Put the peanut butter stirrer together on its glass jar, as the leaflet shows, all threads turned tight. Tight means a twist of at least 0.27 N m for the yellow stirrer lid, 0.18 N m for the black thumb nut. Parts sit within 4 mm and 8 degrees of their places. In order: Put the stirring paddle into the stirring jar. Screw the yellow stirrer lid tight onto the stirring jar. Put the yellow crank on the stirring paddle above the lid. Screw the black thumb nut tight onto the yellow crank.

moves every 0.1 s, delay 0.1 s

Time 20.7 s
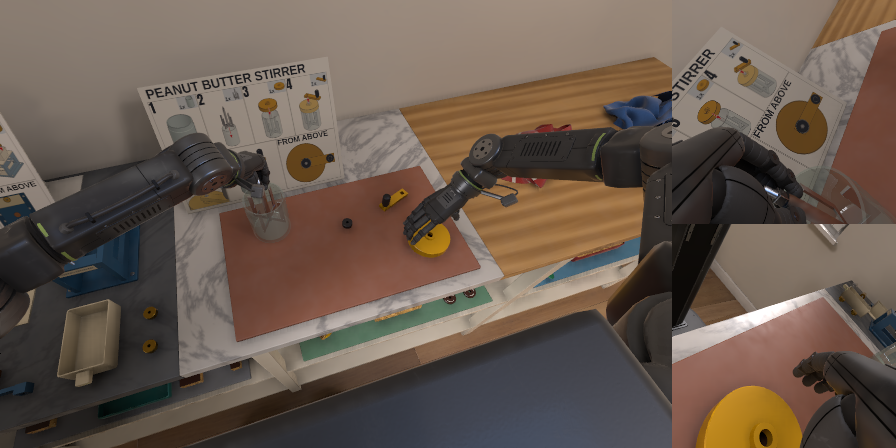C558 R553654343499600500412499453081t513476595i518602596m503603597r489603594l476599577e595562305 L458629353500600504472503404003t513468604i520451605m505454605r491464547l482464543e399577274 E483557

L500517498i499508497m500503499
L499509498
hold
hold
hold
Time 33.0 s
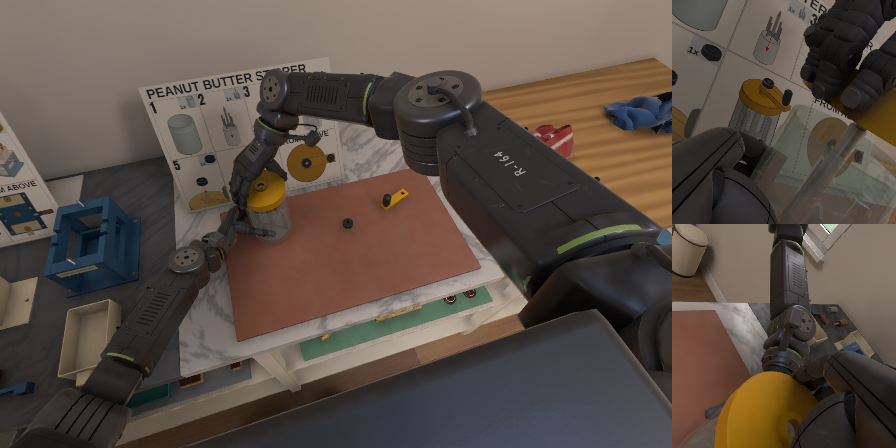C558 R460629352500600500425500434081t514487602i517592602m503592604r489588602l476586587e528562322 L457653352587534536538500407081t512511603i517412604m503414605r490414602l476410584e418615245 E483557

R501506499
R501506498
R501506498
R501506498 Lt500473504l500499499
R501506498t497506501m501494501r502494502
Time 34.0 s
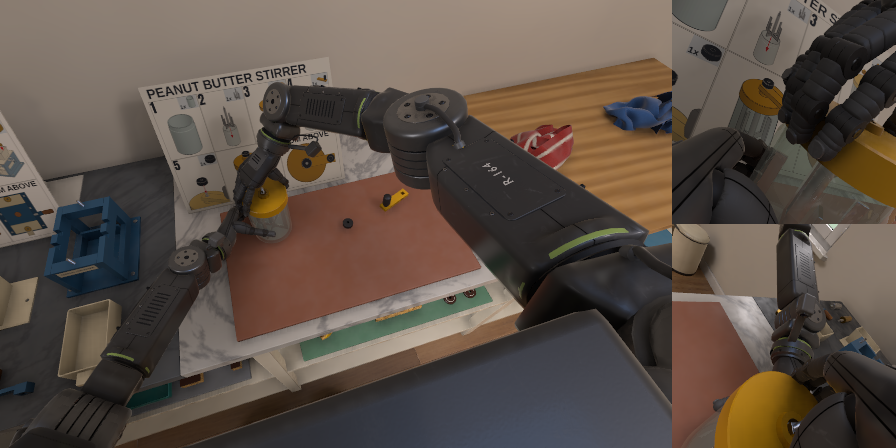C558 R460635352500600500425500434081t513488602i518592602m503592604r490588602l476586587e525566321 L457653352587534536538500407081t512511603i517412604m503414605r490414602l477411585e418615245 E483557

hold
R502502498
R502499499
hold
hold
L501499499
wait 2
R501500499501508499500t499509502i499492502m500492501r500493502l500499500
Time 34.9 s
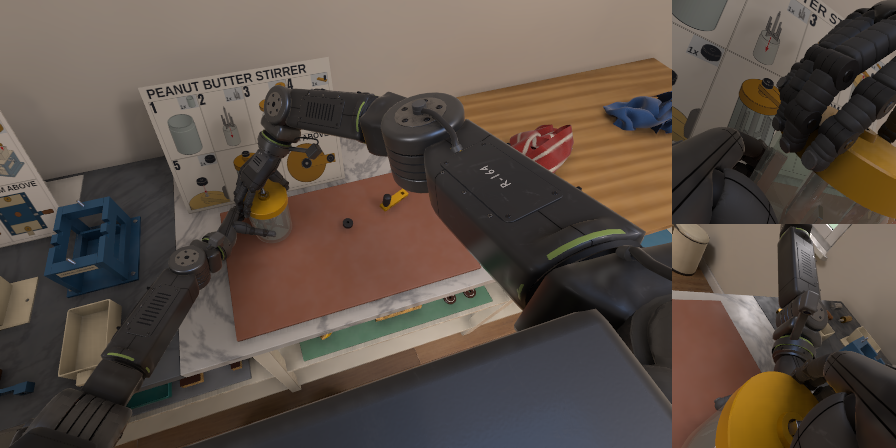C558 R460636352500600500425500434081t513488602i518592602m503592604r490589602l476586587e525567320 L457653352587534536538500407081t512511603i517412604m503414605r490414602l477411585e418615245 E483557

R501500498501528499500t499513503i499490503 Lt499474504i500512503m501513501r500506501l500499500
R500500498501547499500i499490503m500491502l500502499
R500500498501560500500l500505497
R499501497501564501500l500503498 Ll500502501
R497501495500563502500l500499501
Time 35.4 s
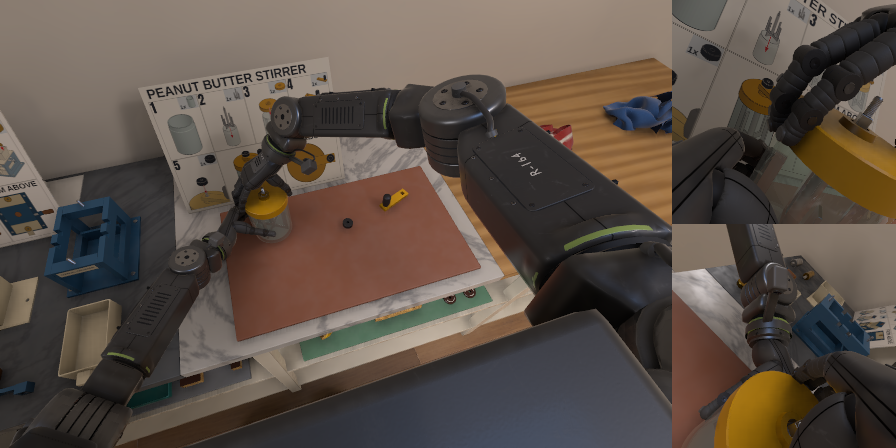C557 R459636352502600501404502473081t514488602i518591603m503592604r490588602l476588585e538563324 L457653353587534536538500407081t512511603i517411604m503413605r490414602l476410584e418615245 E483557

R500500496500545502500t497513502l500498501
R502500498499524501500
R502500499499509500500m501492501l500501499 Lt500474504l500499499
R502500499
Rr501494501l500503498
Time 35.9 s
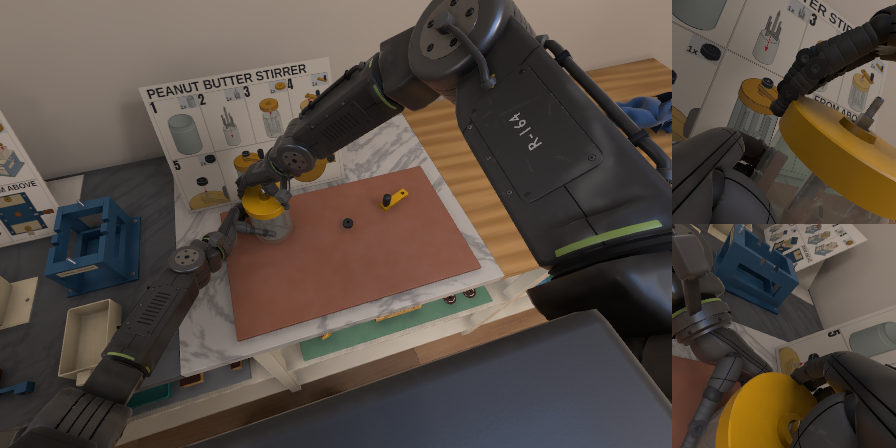C557 R459636352500600501405500531081t513488602i518591603m503591605r489588603l477586587e531541324 L457653353587534535538500407081t512511603i517412604m504414606r490414602l476412585e418615246 E483557

hold
Rt499510502i499492502m501492501r501494501l500502499
Rt499504501i500496501m500497500r500498501l500499500
Rt499500500i500501500m500501500r500501500
Rt500499499i500501499l499500500
R501500498500498500500t500498499i500501499m500501499r500501499l500502499e509511503
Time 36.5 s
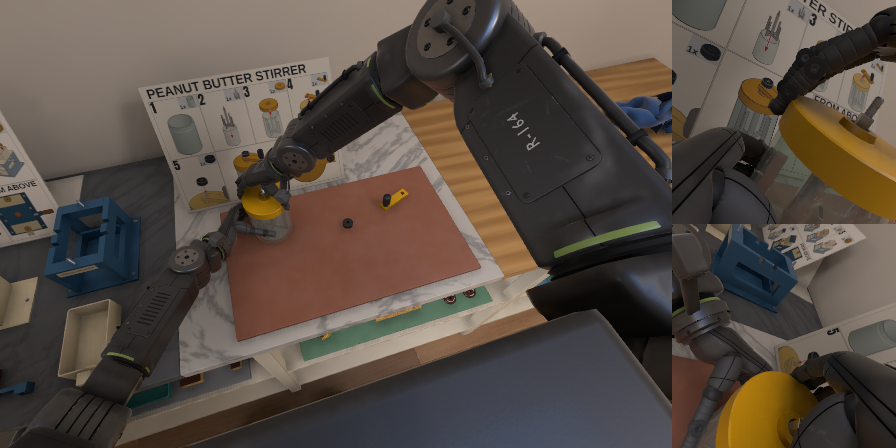C558 R459636352500600500405500532081t513487601i518593602m503593604r489590602l477588585e530540324 L457653352587534535538500407081t512511603i517412604m504414606r490414602l476411584e418615245 E483557

R500500498500489499500t500498499i500501499m500502499r500502499l500503498
R500500498500478499500t500496498i500504497m500505496r500505497l500505497
R503499501500468500500t500494497i500505497m500507495r500509495l500506496
R505499503500459500500t502493496m500505496r500508495l500505496
R505499502499450501500t498497499m500497502r500498501l500498501
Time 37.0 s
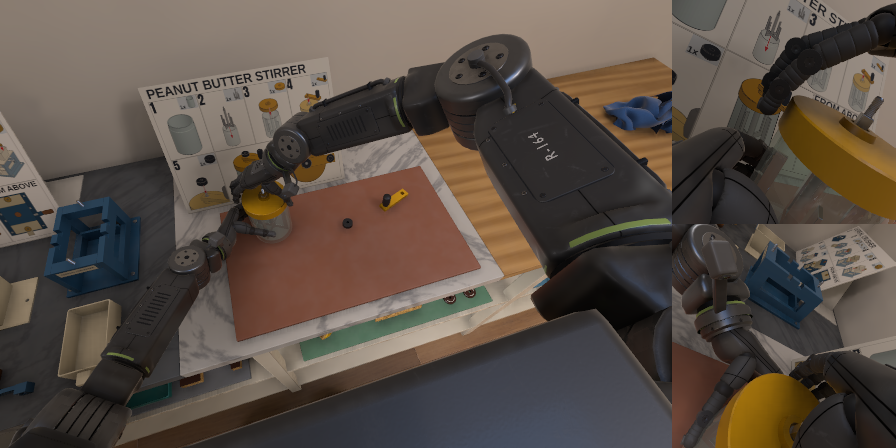C558 R459637352502600501400502506081t514481598i518597599m503599600r489597598l476595581e540554325 L456653352587534536538500407081t512511603i517412604m504414606r490414602l476411584e417615245 E483557

R503500500499445501500t499504502i499498502l500495503
R501500499498443501500m500495503l500495504
R500499497499457501500t500505502i500497502m500494503r500496503l500495504
R499498496499476501500t500503502i501500500m500494503r500496502l500496503
Rm500495502r500495502l500496502 Lt500475504i500511502l500499500
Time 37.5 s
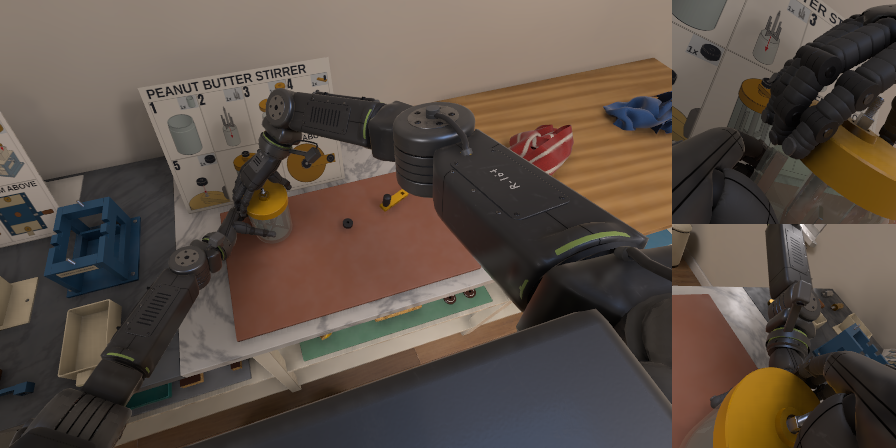C558 R460637353500600500421500438081t513484600i518596600m503593604r489593601l476589585e528570320 L457653352587534536538500407081t512511603i517412604m504414606r490415602l476411584e418615245 E483557

R501499498500500500500t500499500m500494501r500494501l500497502
R501499499501518499500t499505501i499497501m500498500r500498500l501500500e522494508
R501500499501539499500t500513503i499493503m501497500l500501500 Li500510503r500506501l500502501
R501499498501555500500t500520505i499490504m500495501e554479516
R500499497501561501500t500516504m499492502
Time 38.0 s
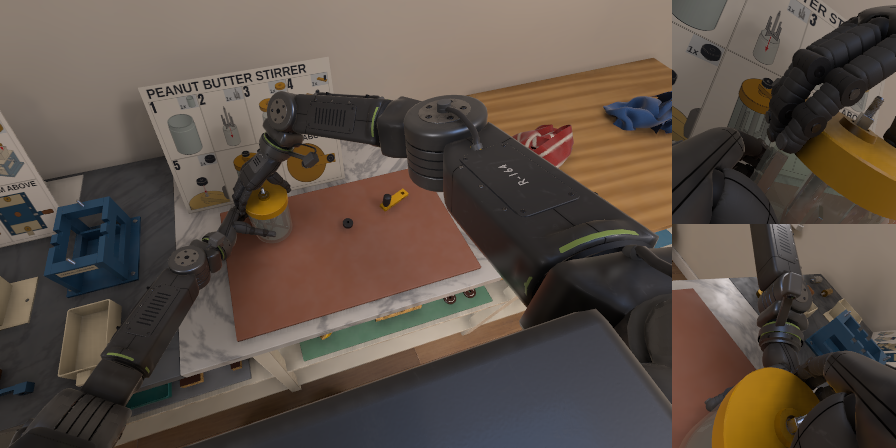C558 R460637353502600501410502457081t513488602i518594601m504592604r489588602l477586587e532569322 L457653352587534536538500407081t512511603i517412604m504414606r490415602l476411585e418615245 E483557

R499499496500551502500i500491503m499489502r500495501l500499500 Lm500513500l500499499
R499499496500536503500t499515503
R499499497500525502500
R499499497500519501500e483467501
R499499497500518500500
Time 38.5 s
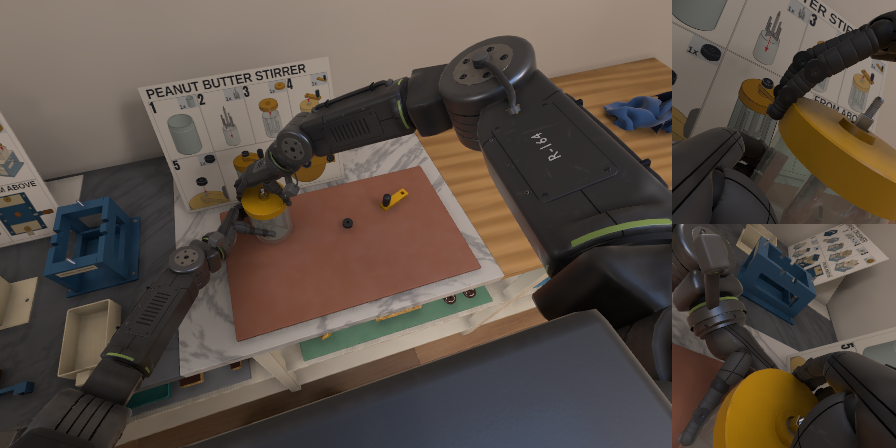C558 R459637353501600501402501519081t513488602i518592602m503591605r489587602l476586587e541555325 L456653352587534536538500407081t512511603i517412604m503414606r490415602l476411584e417615245 E483557

R499499498500517500500e462460494
R500500496499516500500e472472495
R500501495499520500500e506508502
R500501497500534499500e527536504
R500500501502548500500t504514503r502495501e522541503
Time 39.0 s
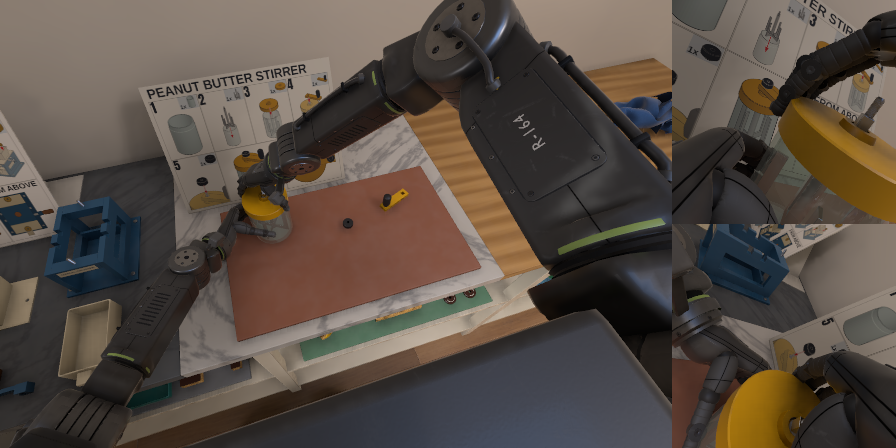C558 R459637351501600499410502544081t509488602i517593601m503592604r488588602l476586587e533543325 L457653352587534535538500407081t512511603i517412604m504414606r490415602l476411584e418615245 E483557

R500500504503559501500t507514503i500492503m501488502r502493502 Lt502475504i499509502
R498499502503564501500e485536495
R498499501502566500500
R499500500502562500500t500510502i500494502m500492501r501497501l500499501e461524489
R500500500501544499500t499503501i500498501m500498501r500499500l500500501
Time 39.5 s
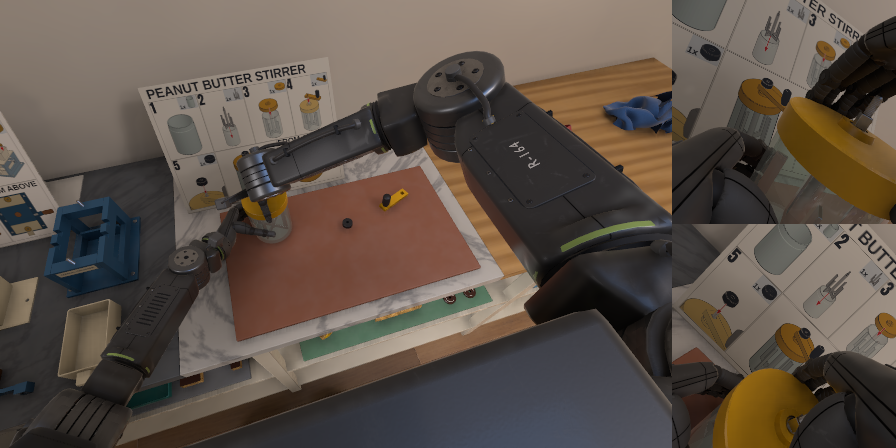C558 R458637353500600500476500597081t515488602i517593602m503591605r489587603l476586587e534558325 L456653352587534535538500407081t513511603i517412604m503414605r489415602l476411584e418615245 E483557

R500499499501523499500t499500500i500501500m500501500r500501500l500501500
Rt500499499i500501499m500501499r500501500l500502498
R501499499501498499500t501499499i500501499m500502498r500502500l500503498
R501500499500479500500t501498499i500502498m500502498r500502499l500504497e512494505
R501500498500459500500t501495497i500506496m500507495r501507496l499509494
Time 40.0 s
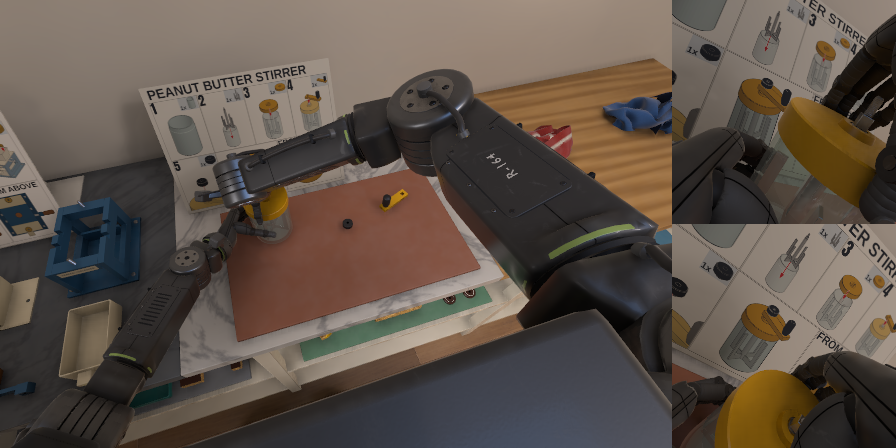C558 R458638353501600500501500600081t513486601i517595600m503594603r488590602l477586587e527562322 L457653352587534536538500407081t513511603i517412604m503414605r489415602l476411584e418615245 E483557

R502499498500444500500t498494497i500505497r501509495e535485509
R503498497500438500500i500502499r501509495l500506496 Lt500476504r501507501
R503499497499438500500t499497499l500504497e523479505
R503499497499441500500
R503498499499450501500l500502498
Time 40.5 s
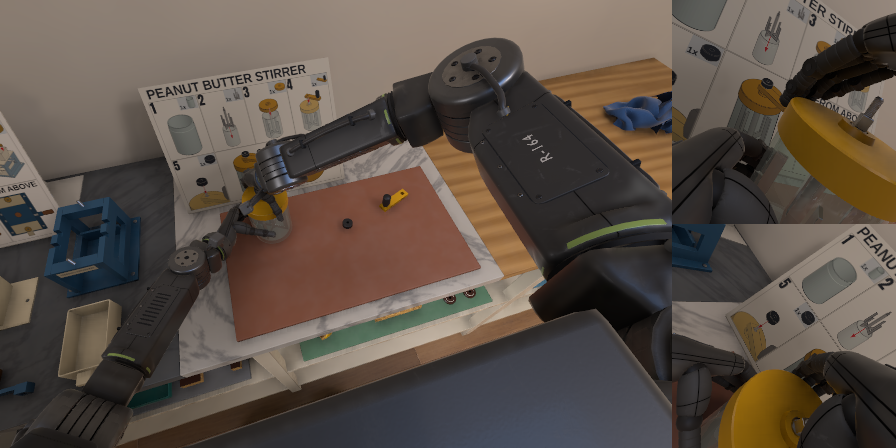C558 R458638352502600500428501569081t512479598i517600598m503600599r490600596l476596580e538555325 L456653352587534536538500407081t512511603i517412604m503414605r490415602l476411584e418615245 E483557

R501496501500460502500e496484500
R500496503501468502500e509513500
R500497501501472502500e519537500
R502499499500471501500e521550497
R503499499500461500500e510556492
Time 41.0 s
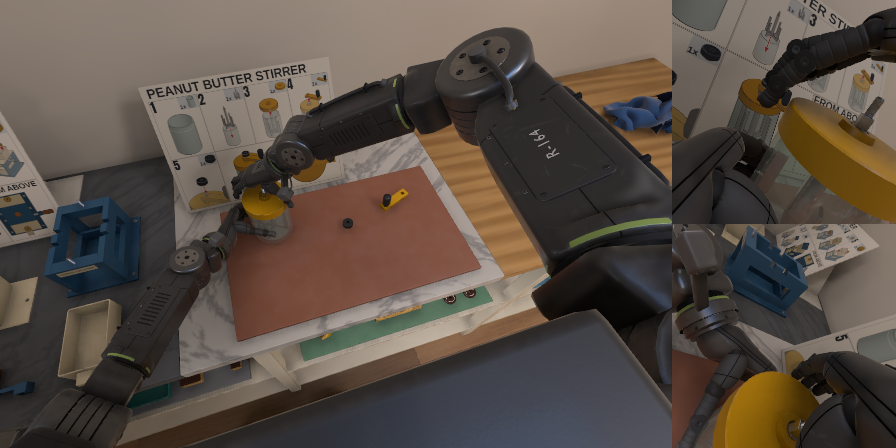C558 R459637352501600501402501520081t512479598i517599598m503600599r490601596l477595580e540553326 L457653352587534536538500407081t512511603i517412604m503414606r490415602l476411584e418615245 E483557

R504499500499448500500t500502501i500499501m500498502r500497502l500495504
R504500500499439500500t500505503i500496503m500495503r500495503l500490507
R502500499498437501500m500495503r500495503
R500499497499454502500i500494503m500494503r500495503
Ri501499501m500495503r500495503l500496502
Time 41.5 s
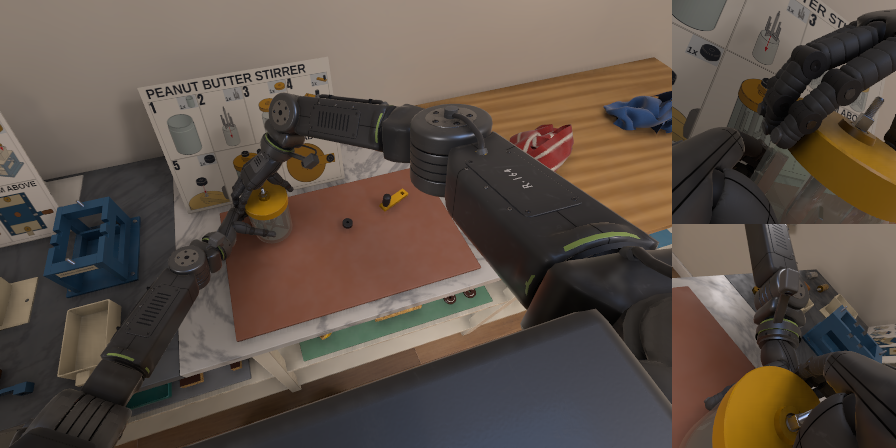C558 R460637353501600500416501446081t512483600i517597600m503596602r490596599l477586587e533571321 L457653352587534536538500407081t512511603i517412604m503414606r490415602l476411584e417615245 E483557

R501499496t500503501m500495502r500495503l500496502
R502499498i500502499m500495502r500495502
Ri500498500m501500500r500496501l500501500
Rt500509503i500493503m501498501r500497500l500504498
Rt500515504i500490504m501495501 Lt499476505i501509503m500514501r500507502
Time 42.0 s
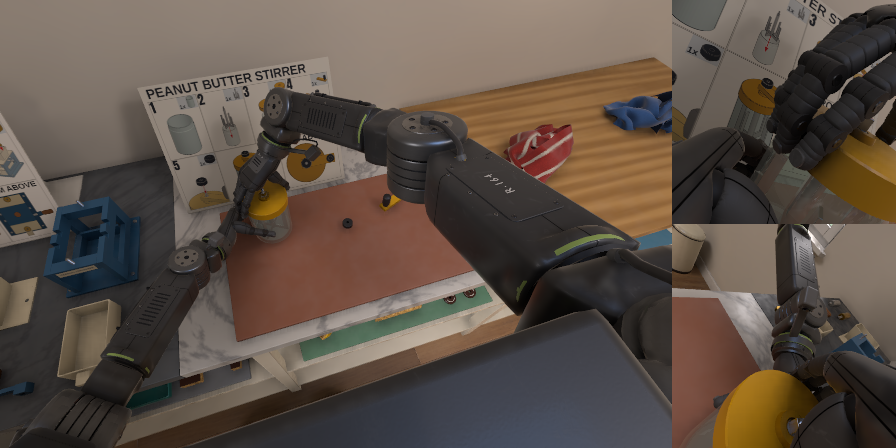C558 R460637352500600500424500436081t513485601i518595601m503592604r490588602l477583588e525572319 L457653352587534536538500407081t512511603i517412604m503414605r490415602l476411584e418615245 E483557

Rt500521504i500489504m500492501
Rr500496501
Rt499518503i499490503m500492501r500495501 Lt500476504i500510502m500512500r500504501
R500500497500509500500m500491501
R499501497500527499500
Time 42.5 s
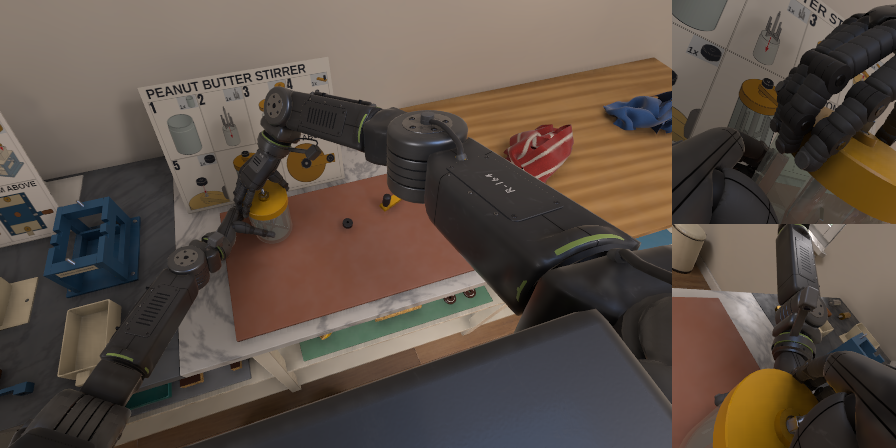C558 R460637353500600500423500436081t514488602i518593602m503592604r489588602l477586587e525572319 L456653352587534536538500407081t512511603i517413605m503414606r490415603l476411584e417615245 E483557

R500501497500545499500
R500501497501556500500 Lt501476504m500514500r500505501
R499501497501560501500t497516503i500488504
R498501496500560502500
R498502495500559502500t496515502m501489502r501494502
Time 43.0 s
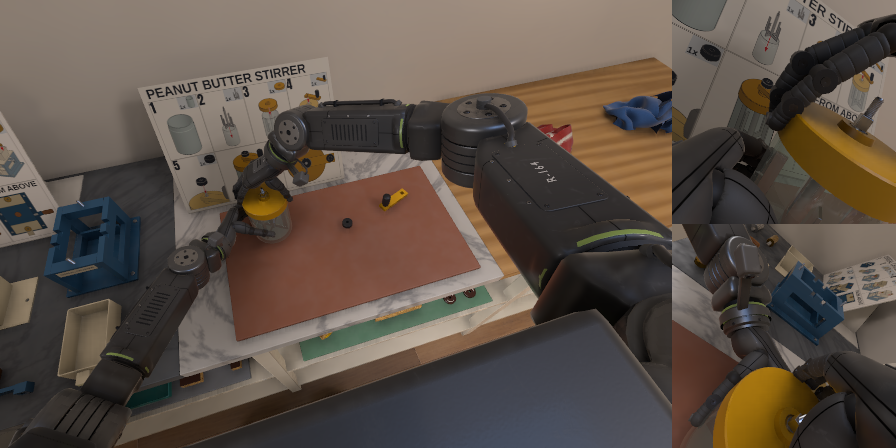C557 R459637353503600501400503500081t514488603i518594601m503593604r489589602l477586587e543569323 L456653353587534536538500407081t511511603i517413604m503414606r489415603l476411584e417615245 E483557

R497501495500558502500
R497501496500559502500
R497501498501560501500
R497501500501561501500t502514503m500488502
R497501500501561500500
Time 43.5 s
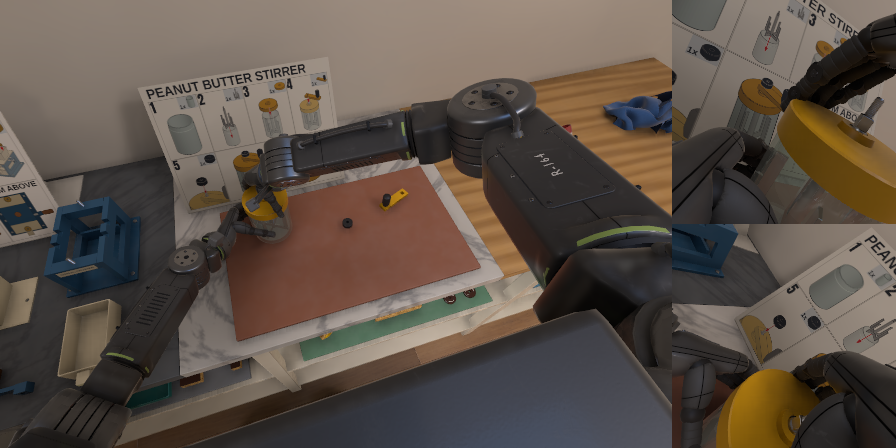C557 R459637352501600499436502576081t510489603i518594601m503594604r489590602l477586587e544565324 L456653352587534535538500407081t511511603i517413604m503414606r489415603l476411584e417615245 E483557

R497501500501556500500
R498502499501547500500
R499502499501535499500 Lt502476504m500513500
R499502498501520499500t502515503i499489503m500490501r501495501
hold
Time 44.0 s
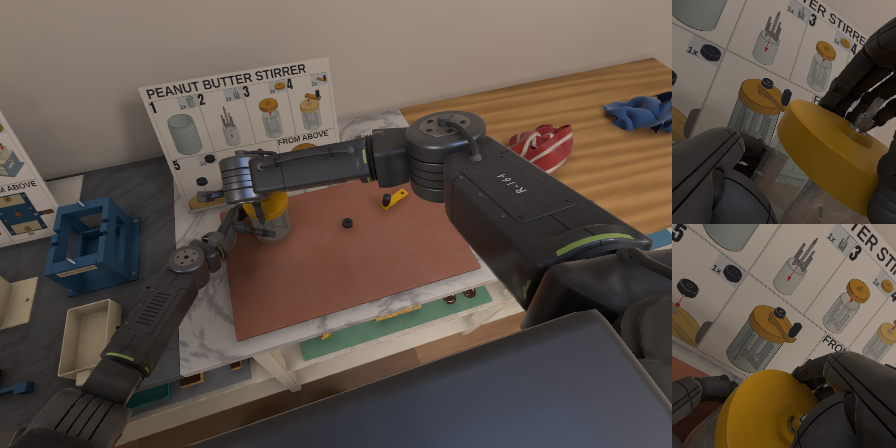C557 R458637353500600499501501600081t511488602i518594602m503593604r489589602l477586587e533573321 L456653353587534535538500407081t512511603i517413604m503414606r489415603l476411584e417615245 E483557

hold
hold
R501499499
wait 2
R500500499
R501499499t501513503i500488504m500488502r501494502
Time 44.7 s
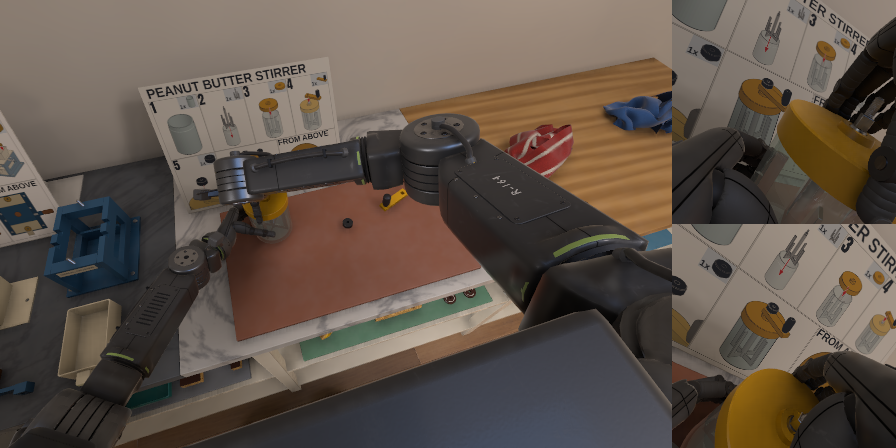C558 R458637353501600499505501600081t513488603i517594601m502593604r489589602l477586587e531574320 L457653352587534536538500407081t512511603i517413604m503414606r489415603l476411584e417615245 E483557

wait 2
Rt499513503m500490502r501496501 Lt503476504
hold
R500500498t499507502i500495502m500495501r501498500
R499501498t501500500i500501500m500500499r500499500e496498500
R499502497t500499500i500501499m500501499r500501500l500501500e496497500
R499501498500499500500t500499500i500501499m500501499r500502499l500502499
R499501498500488500500t500499500i500501499m500501499r500502499
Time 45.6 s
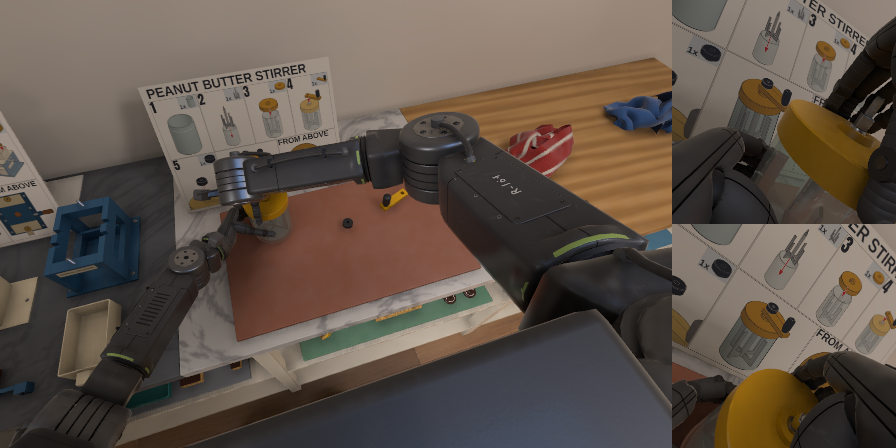C558 R458637353501600500505500600081t513485602i517596601m502594604r489590602l477586587e530573320 L457653352587534536538500407081t512511603i517413604m503414606r489415603l476411584e418615245 E483557

R500500498500468501500t501499500i500501499m500502499r500502499l500503498
R502500498500450501500t501493496i500507495m501508495r501506496l500508494e535487510
R503500498500439501500t502490493i501510492m501508494r501511492l500508494
R504499499500436501500t498494495i501507495m501503497r501509494
R503499498499436501500t498500498i500501499m500499500r500503498l499505496
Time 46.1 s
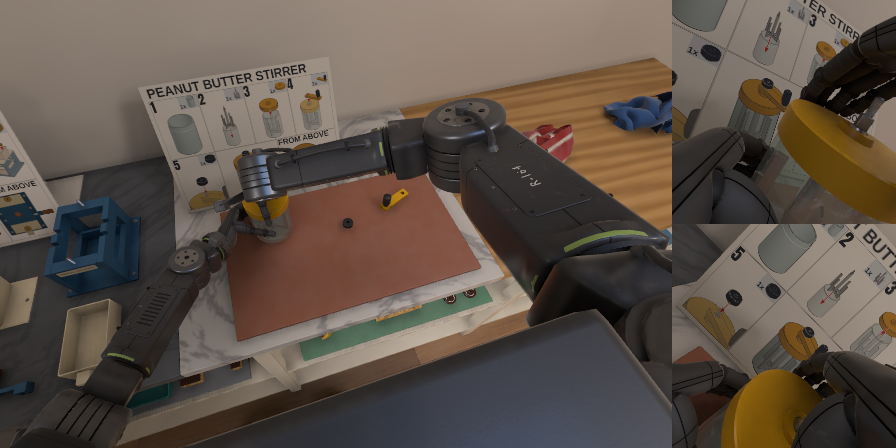C558 R458638352501600499458501591081t515478598i517603595m503602599r489597598l477593582e540569323 L457653352587534536538501407081t512511603i517413604m503414606r489415603l476411584e418615245 E483557

R503498499499439501500t498503501i500497503m500498501
R502497501500446502500i500495504
R501495503501452502500t500501501i500495503
R500496503501452502500i500497502
R500497501500446502500
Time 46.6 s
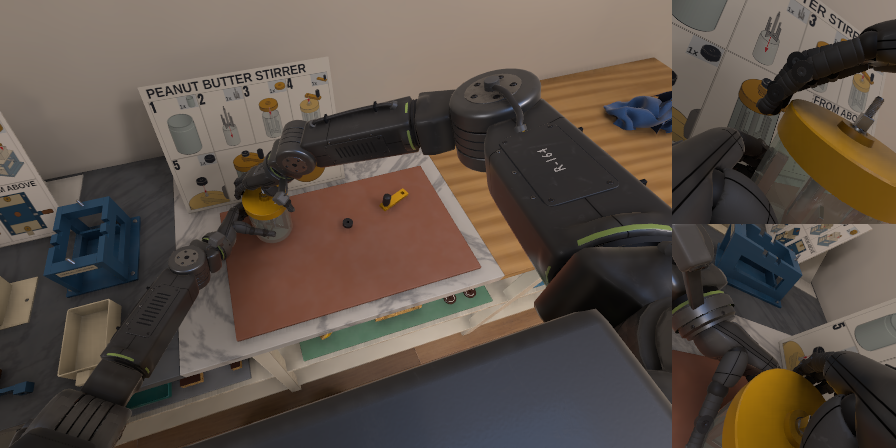C558 R459638352503600500404502527081t512479597i518601597m503601599r489601596l476597578e545563324 L457653352587534536538501407081t513511603i517413604m503414606r489415603l476411584e418615245 E483557

R501499500499441502500t500503502i500496502m500495503r500496503l500495504
R501499499499438502500t500504502i500495503
R500499497499445502500t500504502m500495503r500496503l500495503
R500498496499464502500i500497502m500496503r500495503l500496503
Rt500502501i500497502m500496502r500495503l500495503
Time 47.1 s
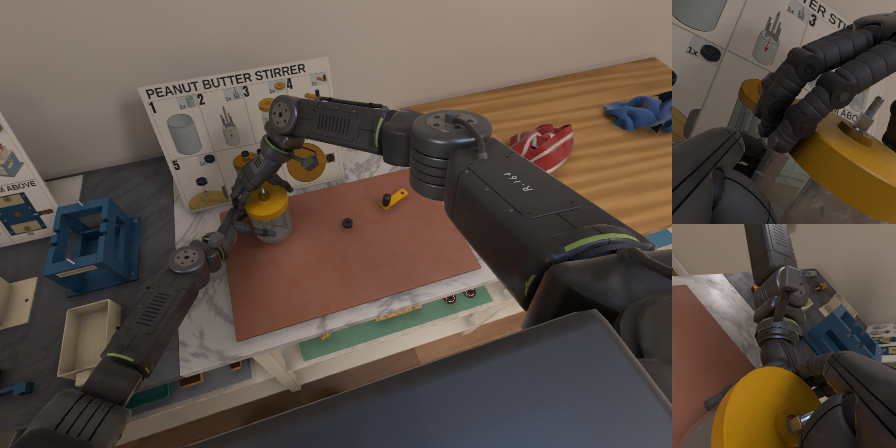C558 R459638353501600501415501447081t513482599i518596600m503596602r489597598l476592583e530573320 L457653352587534536538501408081t513511603i517413604m503414606r489415603l476411584e417615245 E483557

Rt499497499i500496503m500495503r500495503l500496503
Ri500496503m500495502r500495502l500497502 Lt500476504i499509502m500514500r501505501
Ri500500499m500495501r500494501
Ri500500499m500495500r500495500l500498501
Rm500499500r500496500
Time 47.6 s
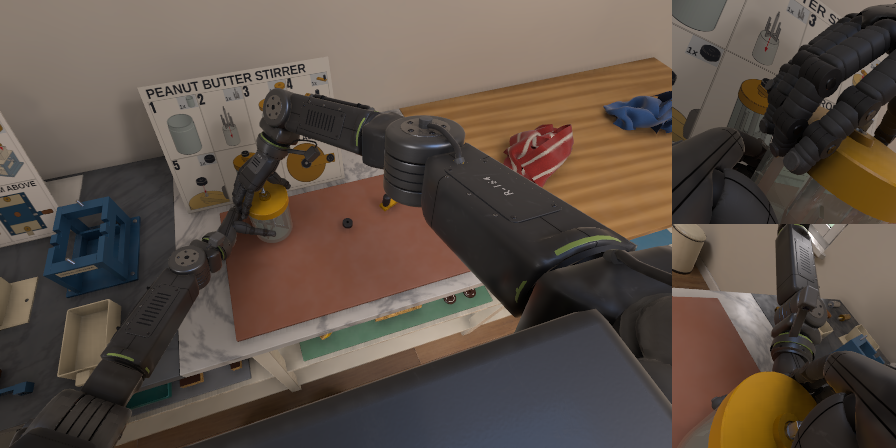C558 R459637352499600500424499435081t513479598i518593602m503589605r489588602l476587586e524573319 L457652352587534536538501408081t512511603i517413604m503414606r490415603l476411584e418615245 E483557

Rt500509503i500495502m500498500l500498501
Rt500516505i500490504m500496501
R502499498500501500500t500520505i500488504m500493501
R501501498500509500500m500492501r500496501
R500502498500518500500t500514503i500487504m500491501
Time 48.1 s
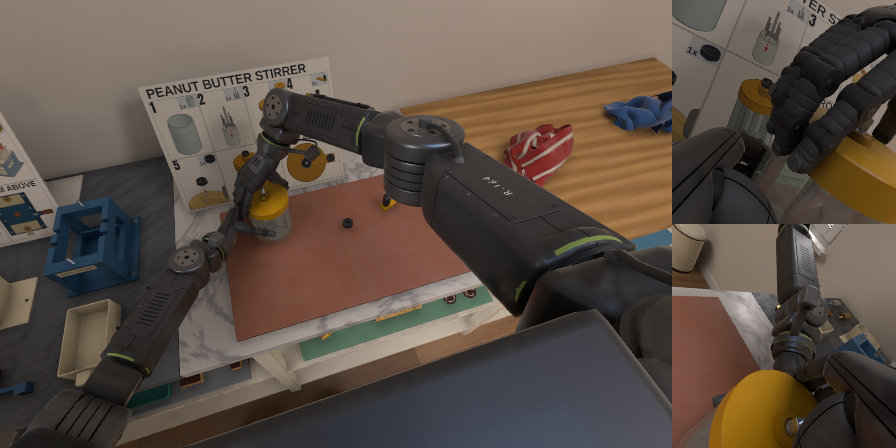C558 R459637353500600500424500435081t513486601i518592602m503589605r489586602l476585587e525573319 L457653352587534536538501407081t512511603i517413604m503414606r490415603l476411584e418615245 E483557

R500501497500526500500m500490501
R500501497500530500500
R500501498500531500500
R500502498500531500500
R500502498500531500500
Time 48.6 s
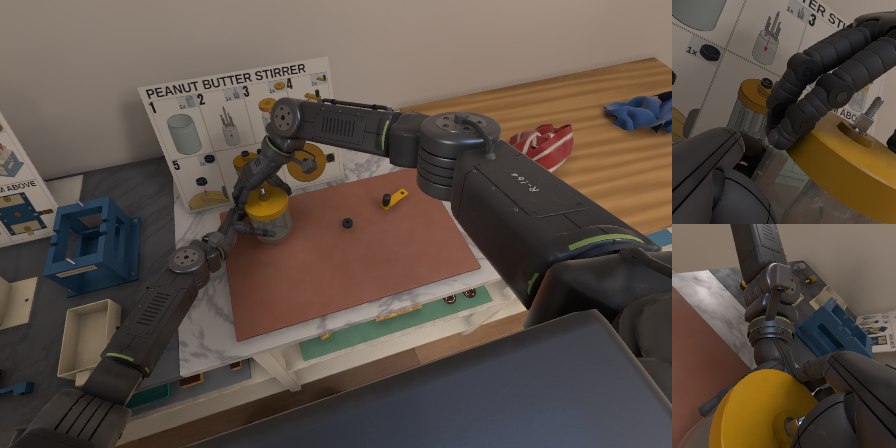C558 R459637353501600500406501465081t513486601i518592602m503589605r489585602l476585587e537573321 L456652352587534535538500407081t512511603i517413604m503414606r490415603l476411584e417615245 E483557

R500502498501531500500
R500501498501532501500
R500501499500532501500t503513503i498487504
R500501499500527501500t505513503
R499502499500520500500t507512503
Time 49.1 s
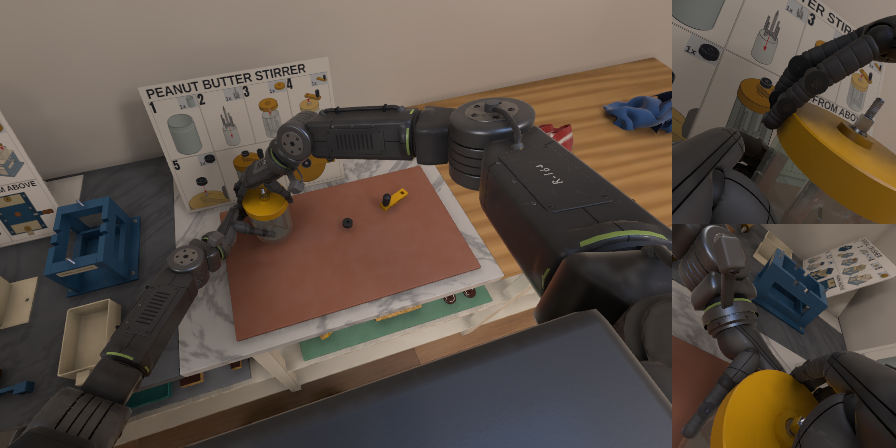C557 R459637353500600501400500510081t509486601i519592603m504589605r490586602l476585587e546569323 L457652353587534535537500407081t511511603i517413604m503414606r490415603l476411584e417615246 E483557

R500499499500497500500t510512504 L500499499500500500500
Rt513512503 Lt504476504m500513500r500504501
L501500500
hold
Rt505513503i498487504
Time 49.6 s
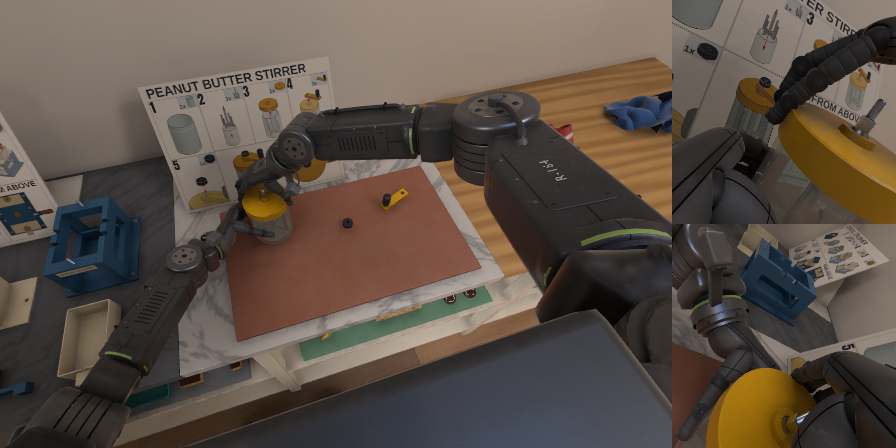C558 R459637353500600500401500514081t514486601i518592603m503588605r489584603l476585587e547568323 L456652352588534533536500407081t511512603i517414605m503415606r490416604l476411584e417615245 E483557

R500499498500500500500 L500499499500500500500t505476505i500507502m500512500r499502500
Rt503512503 L500499499
hold
hold
R501499498500500500500 L500499499500500500500r500504501
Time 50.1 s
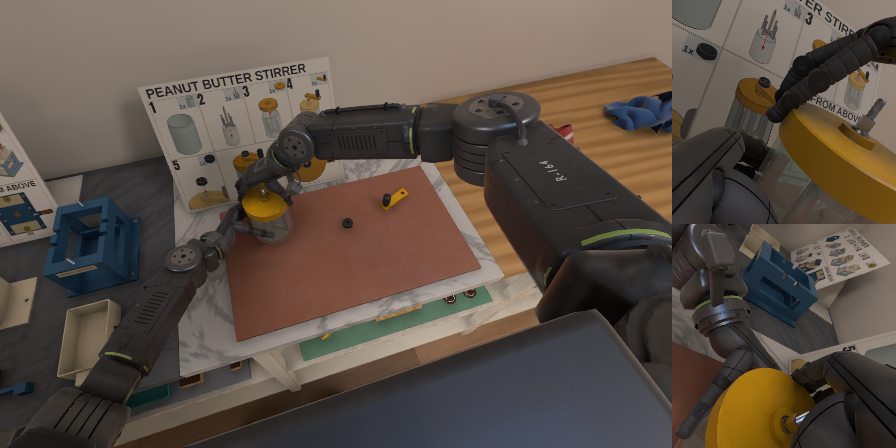C558 R459637353499600500401499513081t514485601i517592603m503588605r488583603l476585587e547568323 L456652352588534533535500406081t512512603i517413605m503415606r489415603l476411584e417615245 E483557

hold
Rt501512503r502498500
hold
Rt500511503m500492501l501499501 Lt504477504m500512500r500503500
R500500498t500505501i500494502m500496500r501499500l500500501 Lt502489503i500503501m500506500r500501500
R500500498501502499500t501500500i500501500m500501500r499500500 Lt500501500i500499500m500499500r500499500
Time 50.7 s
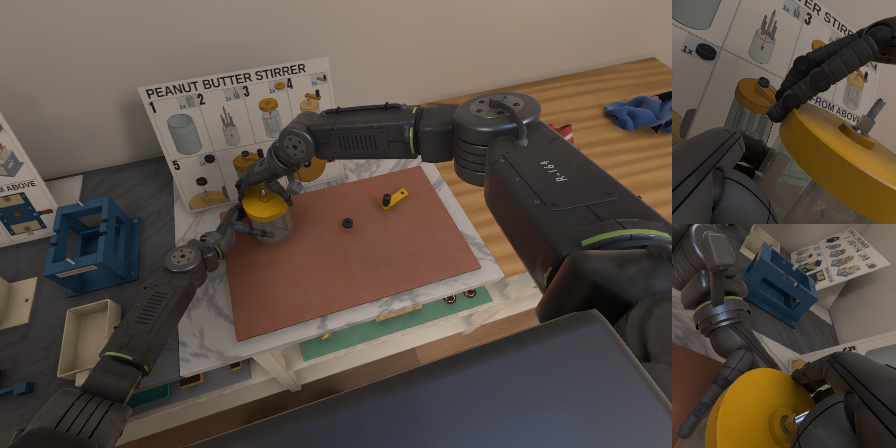C558 R459637353499600500401499513081t514485601i517592603m503588605r489583603l476584588e547569323 L456652352588534533534501406081t512511603i517413605m503415606r489416603l476411584e418615245 E483557

R499500498t500499499r500501500l499503498 Lt500501499l500499499
R499500498t500498499i500500499m500501500r500502500 Lt500501499i500499500m500498500r500498500l500498499
Rt501498499i499500499m500502499r500503500 L501499499t501500499i500499499m500498499r500497499l500497498
Rt501498499i500504497m500504498r500504500l500504498 L501499499t501500499i500498499m500497498r500496498l500496497
Rt502493495i500510492m500512492r501514493l500512492 Lt501507496i500487492m500490495r500491495l500492493
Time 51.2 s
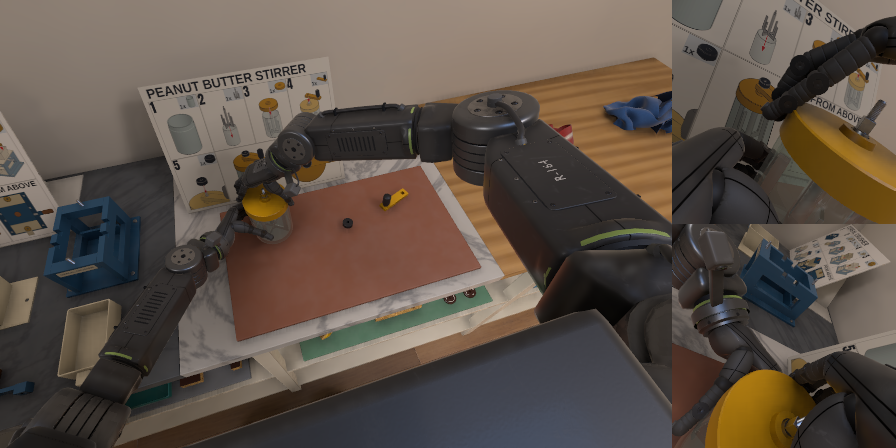C558 R459637353500600501401500514081t513481599i517595601m503591605r488587603l476585588e547568323 L456652352588534533535501406081t511518599i517410604m503412606r489413603l476408583e417615246 E483557

Rt500492494i501512490l500510493 Lt505511493i501482487m500486492r500487493l499491492
Rt497495495i500505494m501508495r501509494 Lt504512492i501486489m500487493r501490494l499493493
Rt498501500i500499500r500506496l500505496 Lt499505496i501495495m500492495r500491494l499497497
Rr500504498l500504496 Lt496498501r500494496l500499500
Rl500503497 Li500501501l501501502
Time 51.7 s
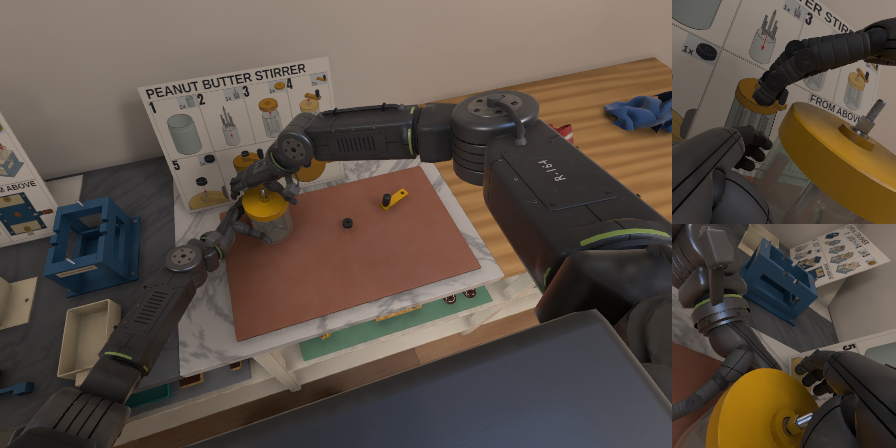C558 R459637353500600501401500514081t512475594i518603595m503603597r489601595l476597579e546568323 L456652352588534533535500406081t513529592i518395593m503396597r489398594l475398574e417615245 E483557

Rl500502498 Lt499497502l501501501
Lt501499500
L501499499500499500500
R501499498 L501499500500498500500
hold
hold
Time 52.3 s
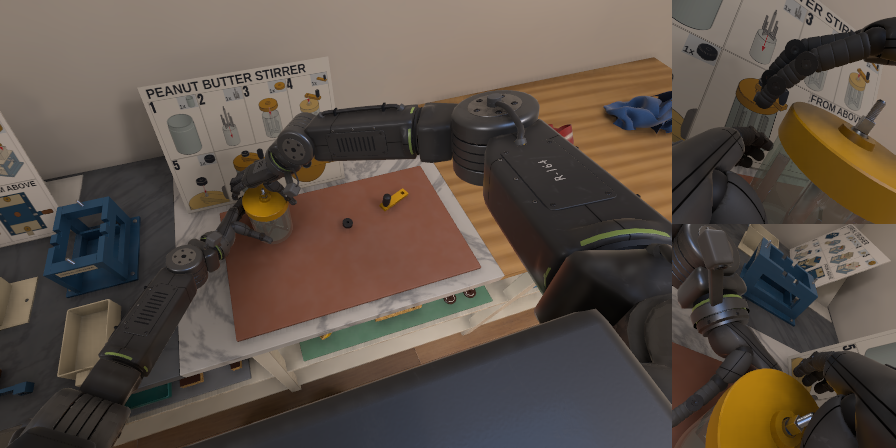C558 R459637353500600501401500514081t512476595i517602596m503603597r489603594l476600576e546568323 L456652352588534534536500407081t512526594i518396594m503395596r489395593l476399575e417615245 E483557

R501490499
R500476499
R500465499 L495497497
R501462498 L485493493
R501470498 L475490489
